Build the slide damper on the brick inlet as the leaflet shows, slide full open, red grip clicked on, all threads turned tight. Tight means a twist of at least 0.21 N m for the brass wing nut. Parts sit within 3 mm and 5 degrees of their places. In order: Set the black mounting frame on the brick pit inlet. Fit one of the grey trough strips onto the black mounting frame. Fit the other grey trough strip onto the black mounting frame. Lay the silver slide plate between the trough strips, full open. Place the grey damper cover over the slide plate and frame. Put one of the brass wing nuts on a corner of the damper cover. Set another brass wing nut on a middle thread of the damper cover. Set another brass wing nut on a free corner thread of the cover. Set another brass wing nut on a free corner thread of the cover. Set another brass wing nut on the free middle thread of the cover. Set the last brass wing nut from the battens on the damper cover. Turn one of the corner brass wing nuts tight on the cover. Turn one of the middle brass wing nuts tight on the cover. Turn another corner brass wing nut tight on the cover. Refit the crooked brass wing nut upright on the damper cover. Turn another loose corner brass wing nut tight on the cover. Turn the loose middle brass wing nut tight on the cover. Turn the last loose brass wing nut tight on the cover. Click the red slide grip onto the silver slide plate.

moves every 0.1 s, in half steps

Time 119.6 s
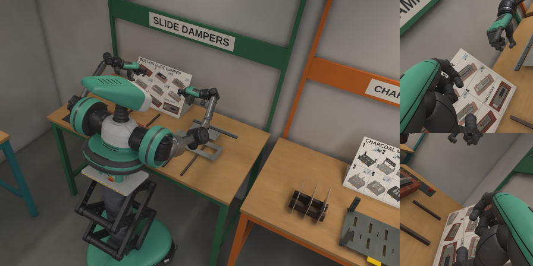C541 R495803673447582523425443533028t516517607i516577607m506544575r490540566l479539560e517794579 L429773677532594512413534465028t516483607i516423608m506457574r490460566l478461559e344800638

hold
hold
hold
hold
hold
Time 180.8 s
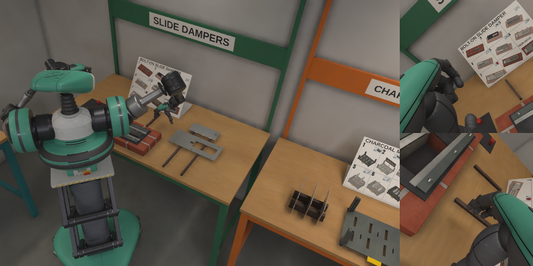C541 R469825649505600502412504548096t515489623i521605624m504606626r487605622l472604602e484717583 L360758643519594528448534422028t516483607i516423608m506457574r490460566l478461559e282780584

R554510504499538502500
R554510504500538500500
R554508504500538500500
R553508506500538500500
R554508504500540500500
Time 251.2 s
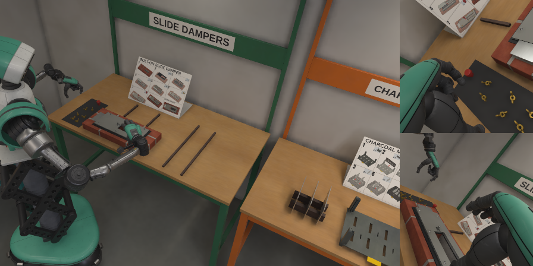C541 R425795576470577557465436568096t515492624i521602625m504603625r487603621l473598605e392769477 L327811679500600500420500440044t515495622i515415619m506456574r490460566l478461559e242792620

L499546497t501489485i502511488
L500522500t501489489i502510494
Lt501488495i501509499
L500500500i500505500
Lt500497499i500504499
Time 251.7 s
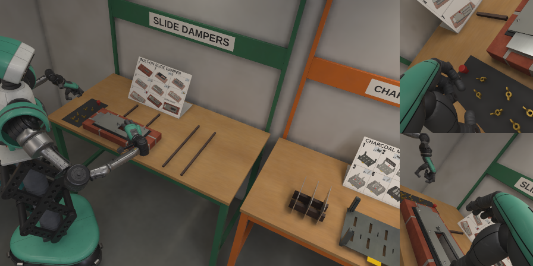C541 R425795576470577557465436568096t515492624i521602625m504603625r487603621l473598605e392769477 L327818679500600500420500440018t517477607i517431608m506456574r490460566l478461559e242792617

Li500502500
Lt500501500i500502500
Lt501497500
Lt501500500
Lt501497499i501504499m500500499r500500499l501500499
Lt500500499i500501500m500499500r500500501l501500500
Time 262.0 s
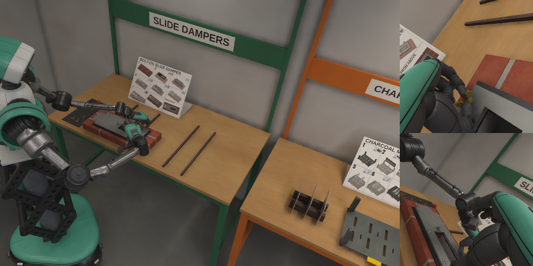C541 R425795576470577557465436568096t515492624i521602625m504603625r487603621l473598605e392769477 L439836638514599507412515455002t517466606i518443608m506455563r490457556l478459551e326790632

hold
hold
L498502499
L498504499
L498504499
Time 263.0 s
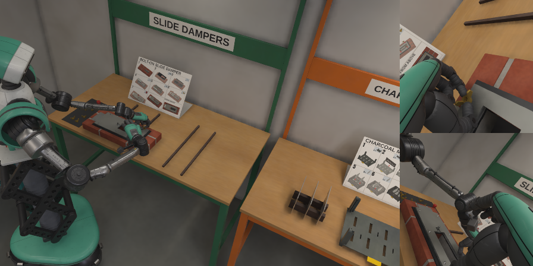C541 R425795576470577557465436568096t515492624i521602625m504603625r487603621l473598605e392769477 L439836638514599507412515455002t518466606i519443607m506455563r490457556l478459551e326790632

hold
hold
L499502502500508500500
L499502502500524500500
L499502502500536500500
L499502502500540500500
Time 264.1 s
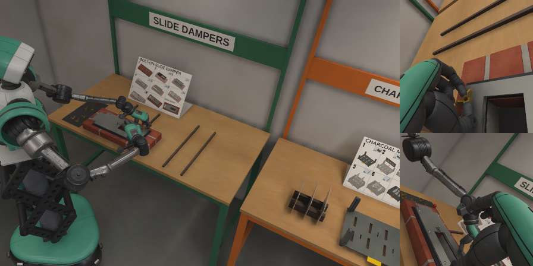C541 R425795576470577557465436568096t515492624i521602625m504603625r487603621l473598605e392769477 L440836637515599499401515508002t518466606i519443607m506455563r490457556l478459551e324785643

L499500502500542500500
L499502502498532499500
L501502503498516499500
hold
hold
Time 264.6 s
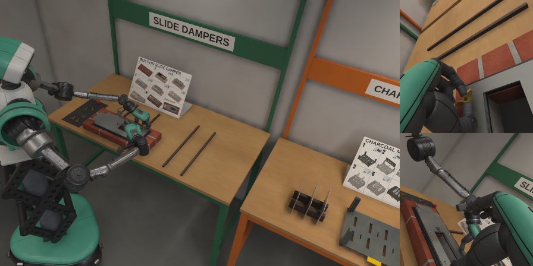C541 R425795576470577557465436568096t515492624i521602625m504603625r487603621l473598605e392769477 L440836637515599496405516526002t518466606i519443607m506455563r490457556l478459551e327782644

hold
L500500500t500498500i501503499
Lt499500500i500501500
L499500502t500501500i500499500
Lt500502500i499498500
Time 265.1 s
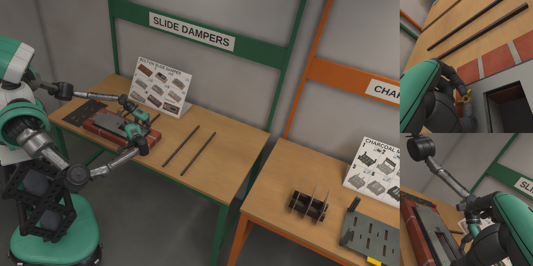C541 R425795576470577557465436568096t515492624i521602625m504603625r487603621l473598605e392769477 L440836637515599496405516525004t518467607i518442607m506455563r490457556l478459551e327782645

Lt500503500i500497499
Lt500503500i500497500
Lt499506501i499493500m500501504r500501504l500500502
Lt499504500m500501506l500501503
Lm500500507r500502507l501502506
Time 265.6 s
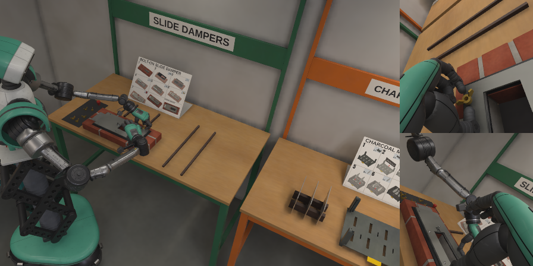C541 R425795576470577557465436568096t515492624i521602625m504603625r487603621l473598605e392769477 L440837638515599496405516525013t517474607i517435607m506456567r490458559l478459553e327782645

Lt500500499i500498500m500500506r500500504
Lm500500505r500499503l500500503
Lm500500504r500500502l500500502
hold
hold
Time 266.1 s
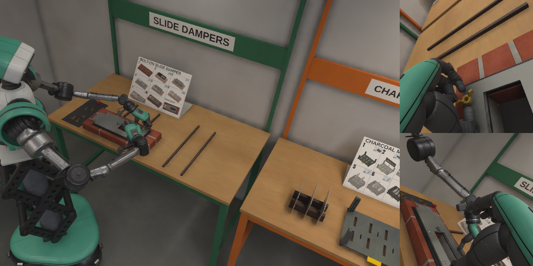C541 R425795576470577557465436568096t515492624i521602625m504603625r487603621l473598605e392769477 L440836638515599496405516525014t517473606i518433607m506456574r490459564l478461558e327782645

L500482500r500501501l501500501
L497468501
L482462509500502500500r500501501
L461468520501506503500r500500501
L434478538501508503500r500500501
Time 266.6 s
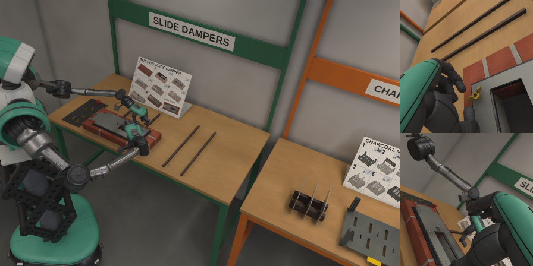C541 R426795576470577557465436568096t515492624i521602625m504603625r487603621l473598605e392769477 L434829640514599496405515528014t517473606i518433607m506456574r490460566l479461559e323781649

L411488550501512504500
L399494554501514504500
L399494554501514504500
L399496554501514504500
L398496556500514506500
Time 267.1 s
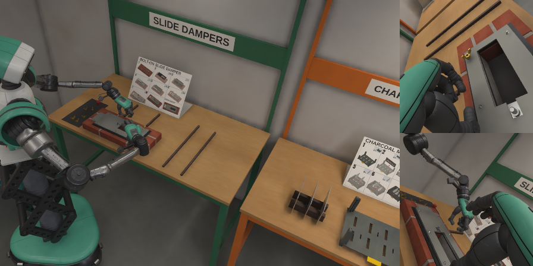C541 R425795576470577557465436568096t515492624i521602625m504603625r487603621l473598605e392769477 L408827654511599496409511539014t517473606i518433607m506456574r490460566l479461559e300781661

L400498556500514506500
L398498556501514504500
L398498556501514504500
L398498556502514505500
L400500556502514505500
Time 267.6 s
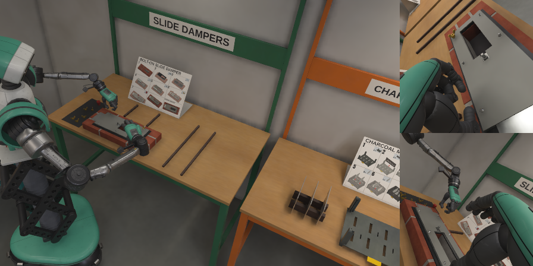C541 R425795576470577557465436568096t515492624i521602625m504603625r487603621l473598605e392769477 L381827669507600498414507550014t517473606i518433607m506456574r490460566l479461559e279773669

L401500555501512504500e435448518
L401500555501512504500
L400502556502512505500
L401504555502514505500
L401502555502514505500
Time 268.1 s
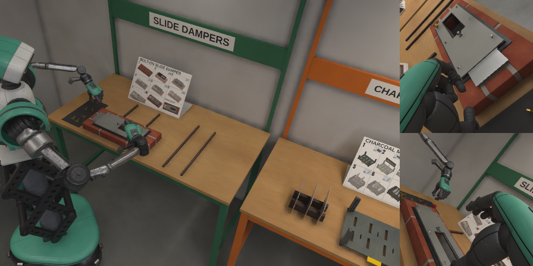C541 R425795576470577557465436568096t515492624i521602625m504603625r487603621l473598605e392769477 L355827683503600499420503560014t517473606i518433607m506456574r490460566l479461559e263758672

L401504555501512504500
L406512552501512504500
L429540539502510505500
L454568524501506503500
L477570511499504502500
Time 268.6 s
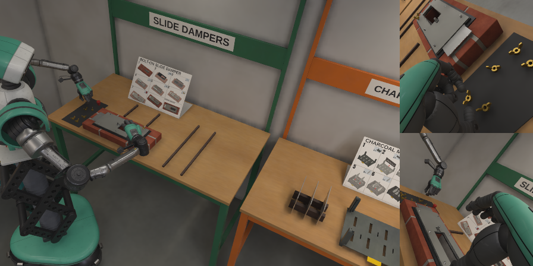C541 R425795576470577557465436568096t515492624i521602625m504603625r487603621l473598605e392769477 L336837693501600499426501567014t517473606i518433607m506456574r490460566l479461559e257751672

L493552502e511540493
L501526498e507516498
hold
L500498500
hold
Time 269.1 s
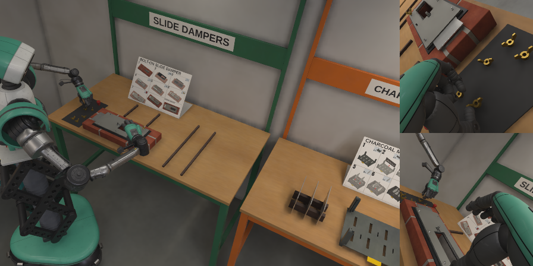C541 R425795576470577557465436568096t515492624i521602625m504603625r487603621l473598605e392769477 L335842693500600500426500567014t517473606i518433607m506456574r490460566l479461559e259757671

L500502500
L500512500500498500500
L500522500
L500530500
L500534500
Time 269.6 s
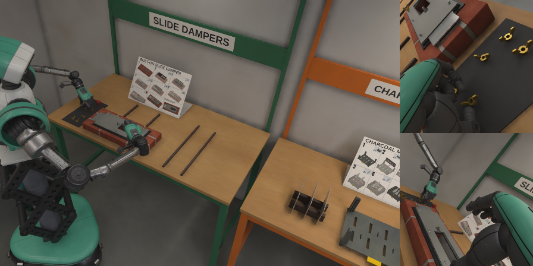C541 R425795576470577557465436568096t515492624i521602625m504603625r487603621l473598605e392769477 L335847693500600499425500567014t517473606i518433607m506456574r490460566l479461559e259760670

L501530498
L500520500
hold
hold
hold
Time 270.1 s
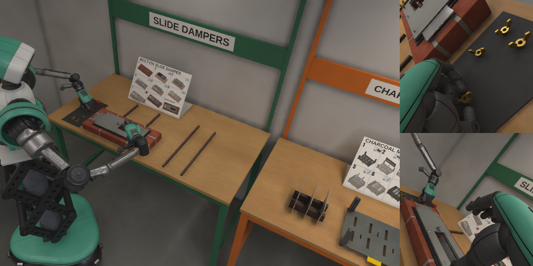C541 R425795576470577557465436568096t515492624i521602625m504603625r487603621l473598605e392769477 L335851693500600500425500567014t517473606i518433607m506456574r490460566l479461559e261764669

hold
Lm500501501
L501502498
hold
hold
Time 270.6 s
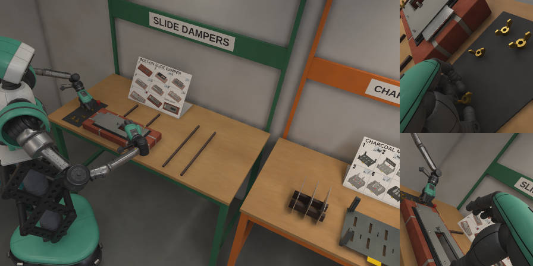C541 R425795576470577557465436568096t515492624i521602625m504603625r487603621l473598605e392769477 L336851693500600500425500567013t517473606i518433607m506457574r490460566l479461559e261764669

Lt500499500
Lt500495500i500504500m500499501
hold
Li500504500
Lt500498500i500504500
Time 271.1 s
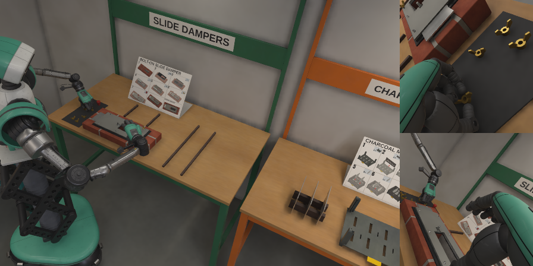C541 R425795576470577557465436568096t515492624i521602625m504603625r487603621l473598605e392769477 L336851693500600500425500567007t517469606i518437607m507457574r490460566l479461559e261764669

L500502500i500504500
Lt500498500i500505500
Lt500497500i500500501
Lt500497500i500499500
Lt500501500i500501500m500500501
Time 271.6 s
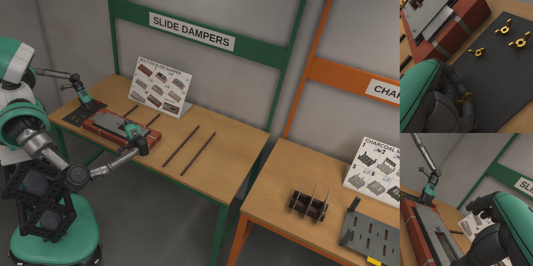C541 R425795576470577557465436568096t515492624i521602625m504603625r487603621l473598605e392769477 L336851693500600500425500567003t517466607i518439608m507456574r490460566l479461559e261764669

Lt501499498i501504498m500500499r500500499l500500499
Lt501497498i501506498m500500497r500500497l500500497
Lm500500497
Lm500500497r500500497
Lt500498500i500502500m500500497r500500497l501499498
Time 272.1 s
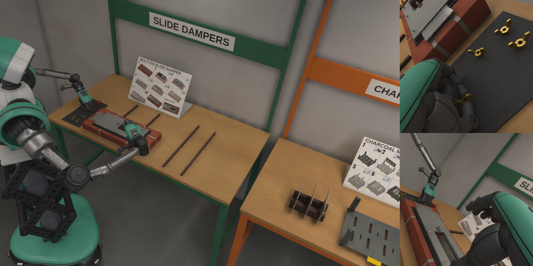C541 R425795576470577557465436568096t515492624i521602625m504603625r487603621l473598605e392769477 L336851693500600500425500567002t518466606i519442607m507456570r490460562l479460556e261764669

Lm500500497l501499498
Lr500499498l500499498
L500500500t500498499
L500496500
L500488500
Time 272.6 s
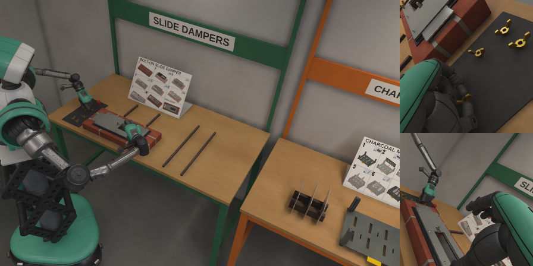C541 R425795576470577557465436568096t515492624i521602625m504603625r487603621l473598605e392769477 L336851693500600500425500567002t518466606i518442608m507456567r490459560l478459554e261764669

L500482500
L500480500
L500464500
L499440502
L510422495500494500500
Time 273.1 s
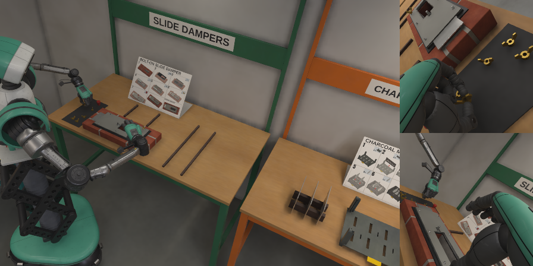C541 R425795576470577557465436568096t515492624i521602625m504603625r487603621l473598605e392769477 L336840693500600500425500566002t518466606i518442608m507456567r490459560l478459554e258757671

L525412488501486498500
L550432473499478497500
L571466461497470497500
L581488456498462495500
L583494457498460495500
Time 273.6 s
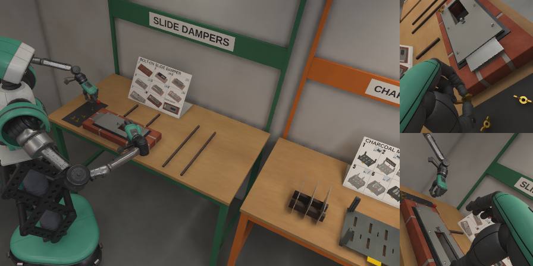C541 R425795576470577557465436568096t515492624i521602625m504603625r487603621l473598605e392769477 L349828686502600499412502548002t518466606i518442608m507456567r490459560l478459554e257748673

L583496457498462495500i501503498
L583498455498462493500t500497499r500499499
L584498453500462494500i501504498m500499499l500500499
L584498453500462494500t500496498m500499498r500499498
L586498454500460494500m500500497r500499498l500499498
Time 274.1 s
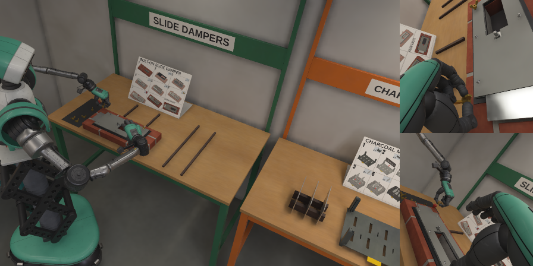C541 R425795576470577557465436568096t515492624i521602625m504603625r487603621l473598605e392769477 L374828673507600500401507512002t517466606i519442608m507455566r490458559l478459553e264761671

L584500453500460494500m500500497r500499498
L583502455500460494500t500495498i500505498r500499498l500499498
L583502455502460494500
L583502455502460494500
L581504454502460494500
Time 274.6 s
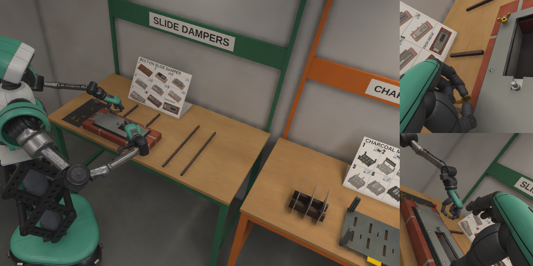C541 R425795576470577557465436568096t515492624i521602625m504603625r487603621l473598605e392769477 L397828661513599503404513476002t517466606i518442608m507456564r490457556l478458551e280782662

L579508455501462496500
L576512457501464496500
L555522468503474499500
L527532482503486499500
L506528494m500499499
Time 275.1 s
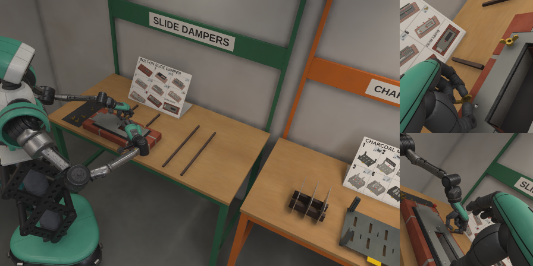C541 R426795576470577557465436568096t515492624i521602625m504603625r487603621l473598605e392769477 L411833653514599507412516455002t517466606i518442608m507456563r490457556l478458551e297793648

L498514499500498500500t501497499i500503498m500499500l501501501
L497504501t501498499m500500502r500501502l501501502
Lm500501503
Lm500501503r500501503l500501502
Lm500501503l500501502
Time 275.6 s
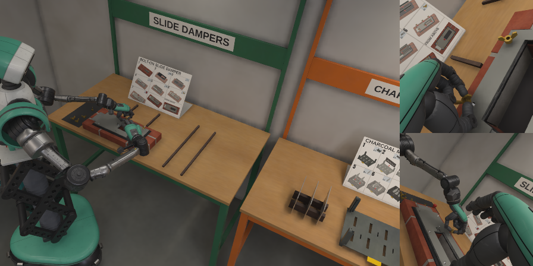C541 R425795576470577557465436568096t515492624i521602625m504603625r487603621l473598605e392769477 L411833653514599507412516455002t518466606i518442608m507456566r490458559l478459553e297794648

hold
L499502502499500504500
L501504503495500509500
L502506501493500514500
L502508501492500518500
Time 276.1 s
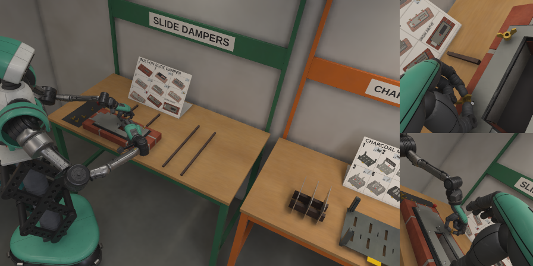C541 R425795576470577557465436568096t515492624i521602625m504603625r487603621l473598605e392769477 L411835653506600503411507454002t518466606i518442608m507456568r490458560l478460554e300793648

L502508501492500516500
L502504501494500511500
hold
hold
hold
L498500499
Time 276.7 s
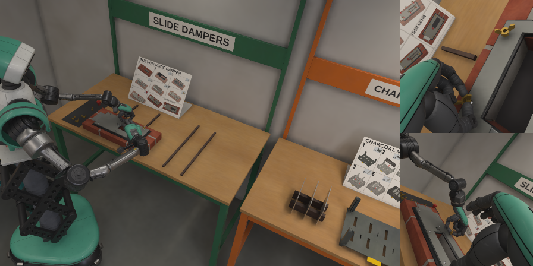C541 R425795576470577557465436568096t515492624i521602625m504603625r487603621l473598605e392769477 L411836653500600500411500454002t518466606i518442608m507456568r490458560l478460554e304792648

L497504501
hold
L500504500
hold
L500502500
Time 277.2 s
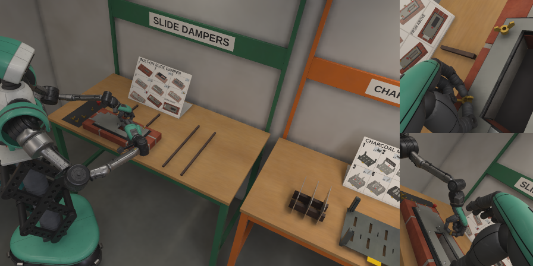C541 R425795576470577557465436568096t515492624i521602625m504603625r487603621l473598605e392769477 L411837654500600500411500454002t518466606i518442607m507456568r490458560l478460554e304792648

L500502500
L500504500
hold
Lt500497499
Lt501496499m500500499
Li501504499r500500499l500499499
Lt501495498m500499498r500500498l500499498
Lm500499498
Lm500500497r499499498l500499498
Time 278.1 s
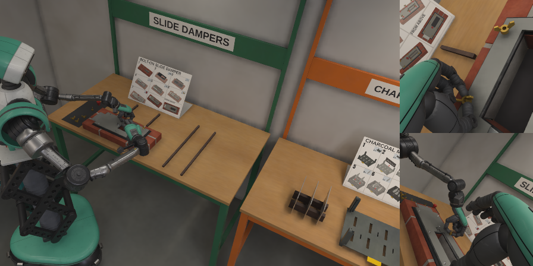C541 R425795576470577557465436568096t515492624i521602625m504603625r487603621l473598605e392769477 L411837654500600500411500454002t518466606i519443608m507456565r490458558l478459553e303792648

L501504498500530500500m500499497r499499498
L501504498499572502500
L498502499499598502500
L499500502498604499500
L501498503499576497500
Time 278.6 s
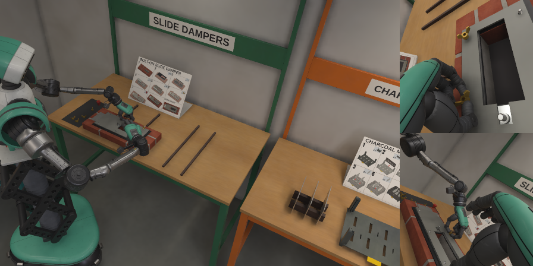C541 R425795576470577557465436568096t515492624i521602625m504603625r487603621l473598605e392769477 L411837653499600501402499521002t519465606i519442608m507455563r490457557l478458551e304785656

L501498503499534497500
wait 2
Lt499497499
Lt499499500i500502499
Lt500501500i500499500
hold
Lt500502500i500498500
